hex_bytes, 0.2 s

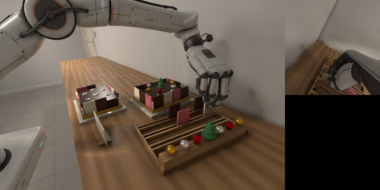R 228 240 451, 0 100 0, 40 0 -92, 4, tips 21 53 177, 34 78 179, 9 78 178, -14 57 94, -30 55 85. Camera 1121, -3 41 91, 100 6 0

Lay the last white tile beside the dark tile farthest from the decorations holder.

7FC8067F5800800800FF88078627EC7FB7DF7EE7F37E57EC8017FA7D28087FB7DA
